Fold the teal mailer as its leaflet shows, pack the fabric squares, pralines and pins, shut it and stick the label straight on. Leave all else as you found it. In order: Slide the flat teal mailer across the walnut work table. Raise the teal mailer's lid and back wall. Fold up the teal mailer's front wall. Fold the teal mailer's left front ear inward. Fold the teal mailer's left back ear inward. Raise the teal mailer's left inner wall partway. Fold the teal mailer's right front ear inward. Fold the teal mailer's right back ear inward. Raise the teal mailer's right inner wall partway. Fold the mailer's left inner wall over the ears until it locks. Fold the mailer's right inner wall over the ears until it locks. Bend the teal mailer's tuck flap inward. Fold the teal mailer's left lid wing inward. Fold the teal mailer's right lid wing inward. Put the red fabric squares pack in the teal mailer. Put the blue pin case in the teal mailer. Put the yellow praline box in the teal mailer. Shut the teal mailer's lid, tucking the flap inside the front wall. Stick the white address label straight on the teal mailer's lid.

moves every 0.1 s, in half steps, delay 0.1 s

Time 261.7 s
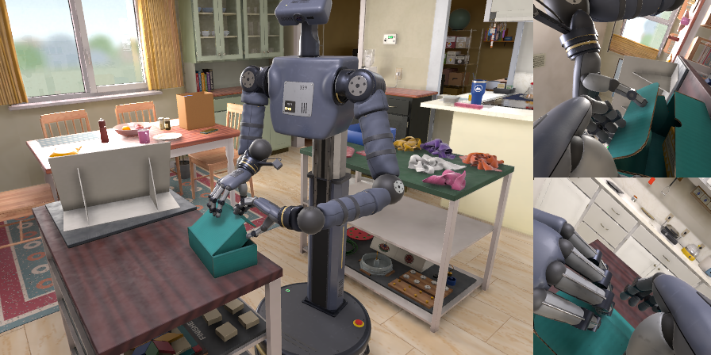C520 R468625518481597482431474433082t515498624i521595625m504595625r487595621l472597606e478620614 L480630506422560514534561429064t515492624i521414625m503412625r488418622l472416609e589612522

hold
Lr500501500l500501500
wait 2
L513492491499500503500t500501500i500499500m501500500r500498500l500498500
Rt499502500 L522484478498502504500t500508501i500493502m501493501r500490501l500490499
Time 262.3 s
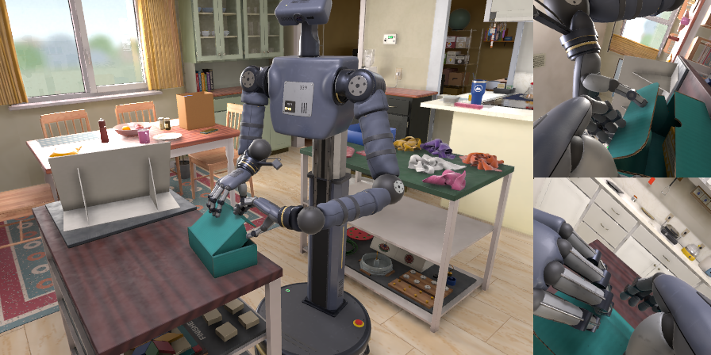C520 R468625518481597482431474433083t516498624i521595625m504595625r487595621l472597606e478620614 L480630506422560514534561429064t515492624i521414625m503412625r488419622l472417609e589612522

Rt499502501 L495484460496504493500t500516500i500485500m500485500r500481501l500485497
L460490447496504483500t501516499i500485499m500484500r500483500l500485495
R497502499 L441508444493504478500i500490498r500487499l500490495
L435526450491506475500r500493499
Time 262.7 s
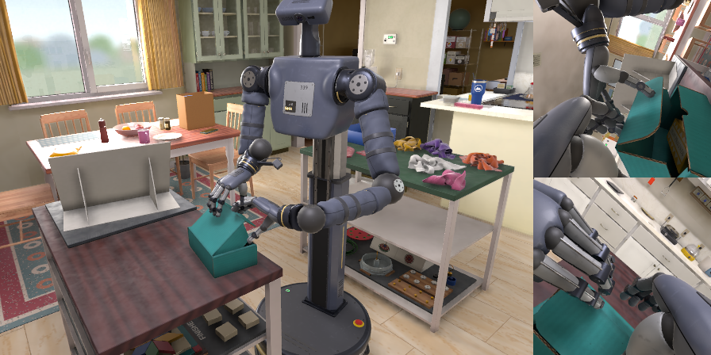C520 R468625518481597482431474433081t515499625i521595625m504595625r487595621l472597606e478620614 L479627498425564514535558427091t515506625i521400626m504400626r488402623l472403606e585609515

L425536464487506473500
Rt500500499 L415540477484506470500
Rt500499499 L407538490484506470500
L403536500484506470500l499497498
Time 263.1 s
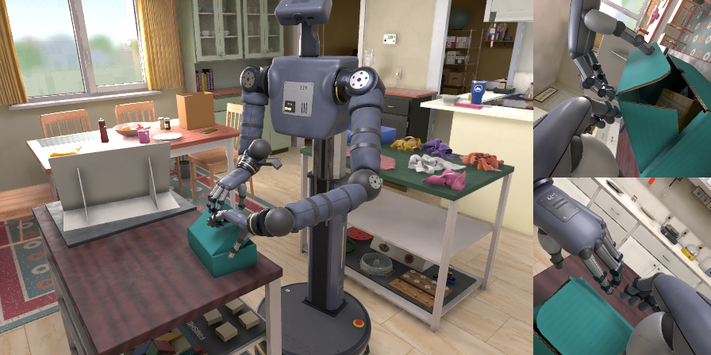C520 R468625518481597482431474433081t515499625i521595625m504595625r487595621l472597606e478620614 L463635489440579511542543420096t515510624i521396625m504396626r488396622l473400605e564601506

L412538509484506472500
L426542516485504474500
L444550528486500476500
L460552537487500477500
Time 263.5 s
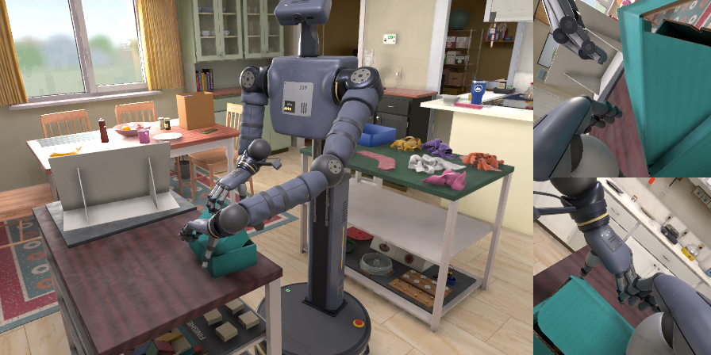C520 R467625518481597482431474433082t515498624i521595625m504595625r487595621l472597606e478620614 L445644490459591504545525414096t515510624i521396625m504396626r488396622l473400605e537588506

L479534526493500486500
hold
hold
hold
